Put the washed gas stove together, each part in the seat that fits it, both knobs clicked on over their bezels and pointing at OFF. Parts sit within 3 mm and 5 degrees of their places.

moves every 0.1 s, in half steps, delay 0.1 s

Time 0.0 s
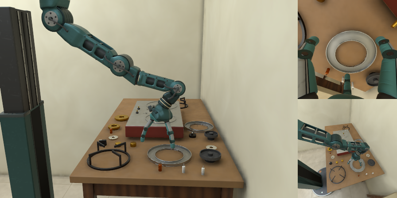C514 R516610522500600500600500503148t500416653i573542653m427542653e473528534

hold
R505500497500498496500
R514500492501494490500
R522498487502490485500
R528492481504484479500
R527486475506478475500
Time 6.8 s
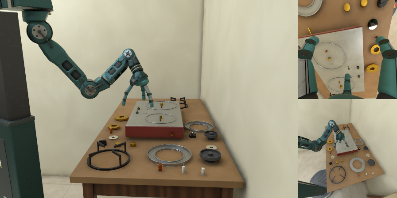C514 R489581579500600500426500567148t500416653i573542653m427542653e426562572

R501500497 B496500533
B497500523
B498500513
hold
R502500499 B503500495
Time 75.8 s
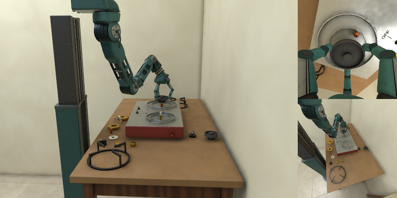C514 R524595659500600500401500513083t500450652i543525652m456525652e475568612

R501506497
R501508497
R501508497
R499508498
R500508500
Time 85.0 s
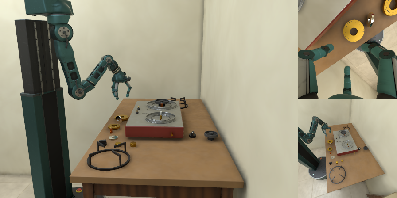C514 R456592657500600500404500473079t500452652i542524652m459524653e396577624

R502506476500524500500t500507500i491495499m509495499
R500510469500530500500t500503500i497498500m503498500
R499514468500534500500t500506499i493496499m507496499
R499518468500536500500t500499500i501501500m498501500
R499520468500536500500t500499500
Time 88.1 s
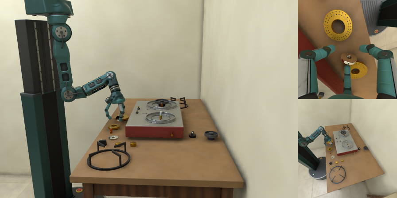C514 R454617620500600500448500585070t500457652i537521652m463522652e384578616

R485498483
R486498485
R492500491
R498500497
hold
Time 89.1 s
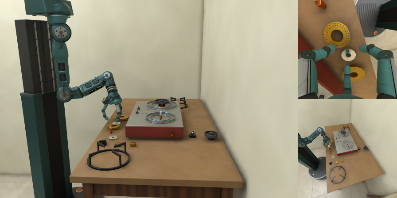C514 R451616617500600500448500585070t500457652i537521652m463522652e381578615

R500500504500482500500i499500500
R501500506500474500500t500505499i494496499m507496499
R502500508500468500500t500502500i499499500m501499500
R502502508500464500500t500503500i497498500m503498500
R501502509500462500500t500509499i490494498m510494498
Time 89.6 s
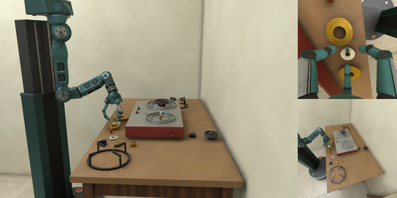C514 R451616618500600500431500572063t500460652i534520652m466520652e378578614

R502502508500462500500t500501500i498499500m503498500
R502502508502462499500t500499501i501501501m499501501
R502502508502462499500
R502502508500462500500
R503502510500464500500
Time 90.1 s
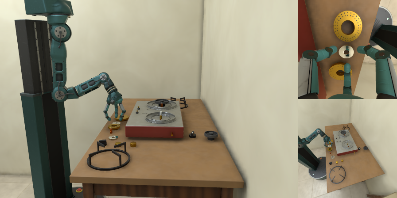C514 R452617620500600500410500544060t500461653i533519652m467519652e374578614

R502504508500464500500
R501504506500470500500
R500502504502480499500
R499500503502490499500
hold
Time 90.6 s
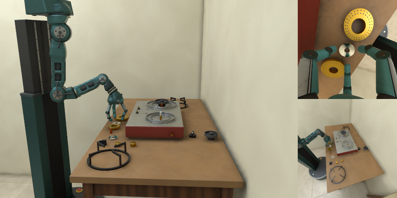C514 R452618622500600500402500518061t500461653i534519652m467519653e372577614

hold
R502514499500500500500
R502526499t500503500i498499500m503498500
R500530500t500506500i496497500m505497500
R500524500
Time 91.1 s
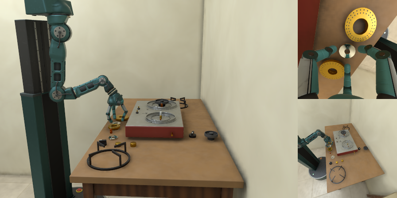C514 R453622622500600500402500518057t500463653i532519652m469518653e372577613

R498514501t500506500i496498500m505497500
Rt500506500i496498500m505497500
R500502500t500506500i496498500
Rt500506500i496498500m505497500
Rt500503500i496498500m502499500
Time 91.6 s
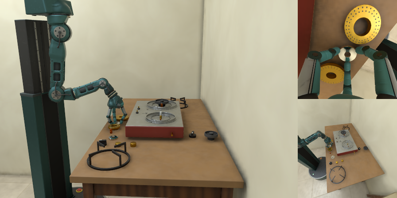C514 R453624622500600500402500518043t500471653i527516652m474515653e371577613

Rt500500499i496497500m500500499
Rt500506498i494497498m507496497
Rt500507497i493496497m509495497
hold
hold
R500488500t500504499i495497498m506496498
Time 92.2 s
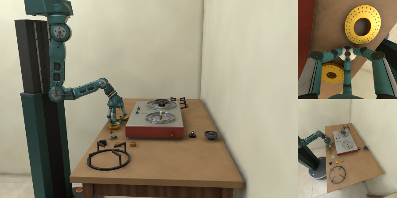C514 R453623622500600500402500518033t500477651i523513651m478513652e371577613

R503470501t500505499i494496498m507496497
R512452505t500506498i492496497m508495496
R522440510t500507498i491495497m510494496
R540432520
R556432527
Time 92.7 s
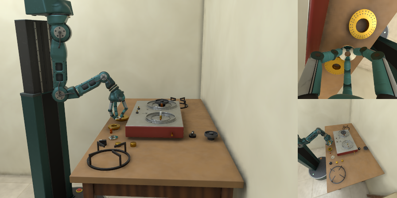C514 R457611624500600500402500518033t500477652i522513652m478512652e380578615

R568436532i491495496
R576442534
R579452535
R577462536
R569478534
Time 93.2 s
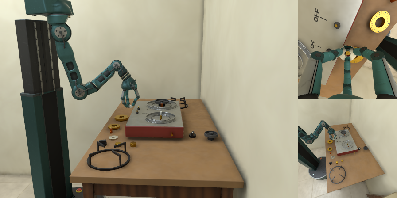C514 R477597633500600500402500518033t500477652i522513652m478512652e406575622

R559494528
R541508518
R524516509
R509512504
R503504501
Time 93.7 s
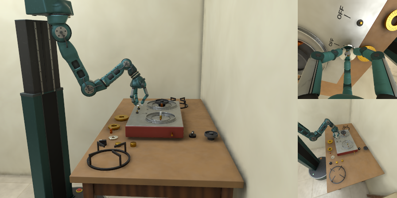C514 R486598638500600500402500518033t500477652i522513652m478512652e414572625

hold
hold
R500502500
R501506502
R500510500
R500510500
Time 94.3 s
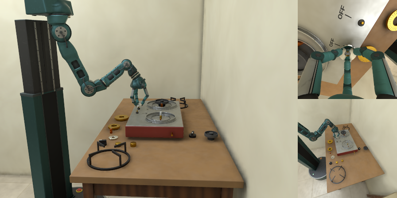C514 R487599638500600500402500518033t500477652i522513652m478512652e413572625

R500510500
R500510500
R500510500
R500510500
R500510500
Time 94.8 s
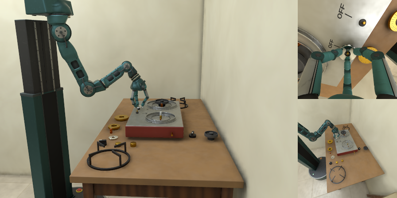C514 R487602638500600500402500518033t500477652i522513652m478512652e412573624

R498510501
R498510501
R500514500t500508496i490494495m511493494
Rt500507497i491495496m510494495
R500504500
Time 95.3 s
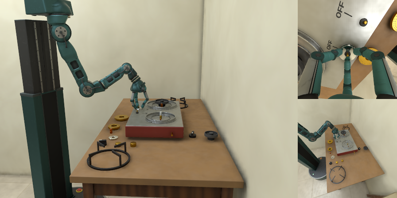C514 R487605638500600500402500518033t500477652i522513651m478512652e411573624

hold
Ri490494496
Rt500509496i489493495m512493494
Rt500507497i491495496m510494495
R500500500t500498499i498499498m502499498
Rt500489500i507504500m493504500
Rt500486501i510506501m489506501
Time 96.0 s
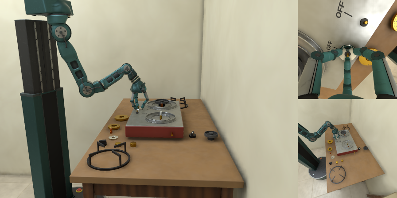C514 R486605638500600500402500518033t500476651i522513651m478512651e411573624

R499490494i511506502m489507502
R495474487500504500500i506503501m493504501
R488466468500510500500t500496500i504502500m496502500
R474468441500518500500i502501500
R463476418500524500500t500498500
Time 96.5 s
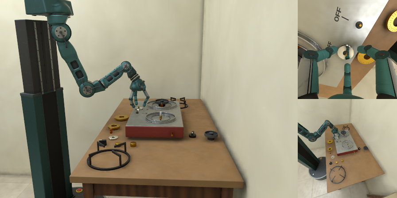C514 R485599633500600500403500523059t500462652i533519652m467519653e410574622

R456486403498528501500
R455496397499530503500
R455502397501530502500
R457508400500530500500
R457512400498530501500
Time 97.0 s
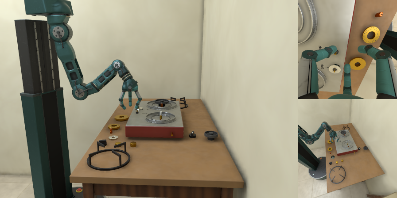C514 R472598605500600501413500550061t500461652i534519652m466519652e401576615

R456516398498530501500
R456520398498528501500
R458526402498528501500
R457534404498528501500
R463544415497526499500
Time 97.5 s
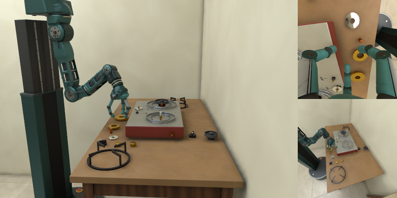C514 R461603581500600501428499570061t500461652i534519652m466519652e394577612

R470554430497522499500
R479556452498514501500
R488554477498508501500
R498542492
R499520498
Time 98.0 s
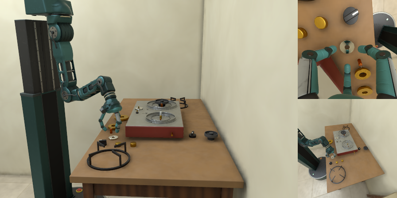C514 R455616567500600501439499579062t500461652i534519652m466519652e390578612

R500504500
hold
hold
R500512500
R502524499t500502500i498499500m502499500
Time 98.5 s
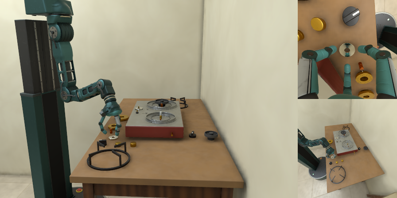C514 R455619567500600500439500579062t500461652i534519652m466519652e389578613

R500530500t500504500i496498500m504498500
R500526500t500504500
Rt500504500i496498500m504498500
R500504500t500504500i496498500m504498500
Rt500504500i496498500m504498500
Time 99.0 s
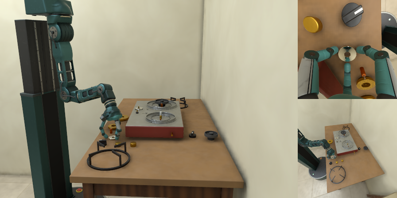C514 R455624567500600500439500579051t500466652i529517652m471517652e388578613

Rt500504500i496498500m504498500
Rt500504500i496498500m504498500
Rt500504500i496498500m504498500
Rt500504500i496498500m504498500
Rt500501500i499499500m501499500
Rt500505498i493496497m507496497
hold
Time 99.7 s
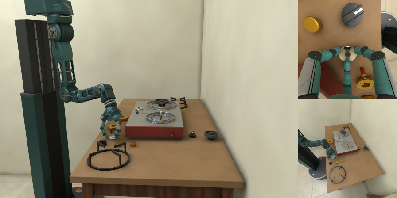C514 R455624567500600500439500579041t500471652i525514653m475514653e388578613

Rt500506498i492496497m508496497
hold
Rt500503500i493496498m507496498
Rt500504499i492495497m508495497
Ri491495496m509495496
Rt500505498i489494496m511494496
Rt500506498i488493495m512493495
R500500500t500507497m513493494
R500486500t500508497i486492494m514492494
R501464502t500509496i485491493m515491493
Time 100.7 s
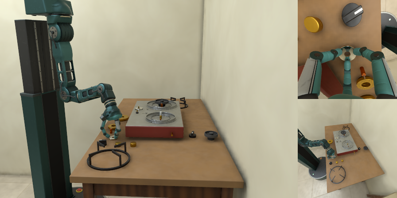C514 R455623567500600500439500579033t500476651i522513652m478513652e389578613

R506444510
R513430522
R527428545
R539432565
R547442579
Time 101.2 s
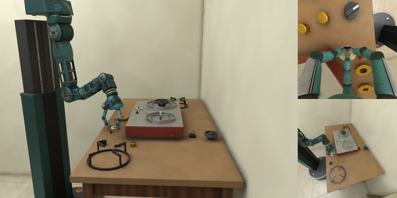C514 R459607574500600500439500579033t500476651i522513652m478513652e395577611

R552450588
R554460591
R555466593
R556474595
R554484596
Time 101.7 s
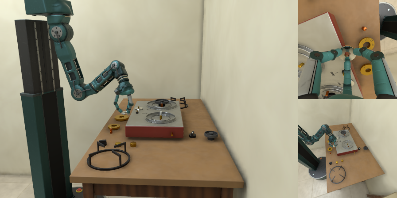C514 R473595597500600499439500579033t500476651i522513652m478513652e409574615

R548496585
R543506572
R531518552
R517524529
R507516512
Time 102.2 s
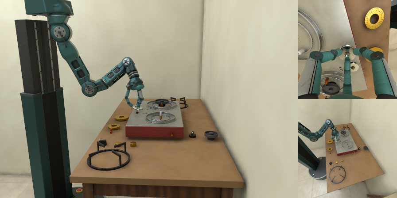C514 R484597616499600499439500579033t500476651i522513652m478513652e417571621

hold
hold
hold
R500504500
R502508499
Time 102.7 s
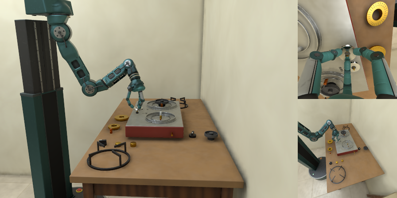C514 R485598617500600500439500579033t500476651i522513652m478513652e417571621

R499512498
R499510498
R500510500
R500510500
R500512500
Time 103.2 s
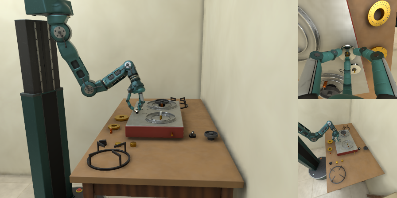C514 R485601617500600500439500579033t500476651i522513652m478513652e415572621

R500510500
R500510500
R500510500
R500510500
R500510500
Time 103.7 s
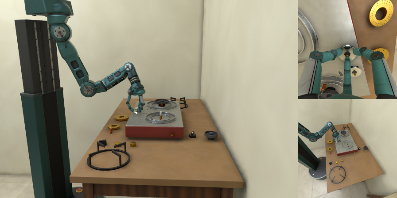C514 R485604617500600500439500579033t500476651i522513652m478513652e414572621

hold
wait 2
R500500500t500503498i491495495m509495495
Rt500494500i502501499m498501499
Rt500487502i509505501m490506501
Rt500486502i511506501m489507501
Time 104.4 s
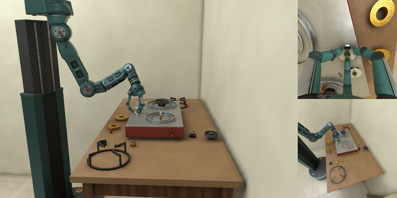C514 R485605617500600500439500579044t500468652i526515652m474515652e414572621

R499496498t500491501
R494482494t500497500
R486468488500502500500i501501500m499501500
R465466469500504500500
R444474449500508500500t500502500i498499500m502499500
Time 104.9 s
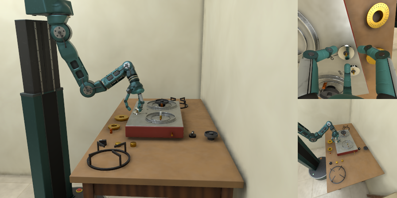C514 R481599614500600500440500580059t500462652i532519652m467519652e413573620

R429488435500510500500t500508500i493496500m507496500
R420502429500510500500t500512500i490494500m510494500
R419518427500510500500t500512500i490494500m510494500
R421530430498510501500t500501500i498499500m502499500
R426540435499510503500t500505498i492496497m508496497
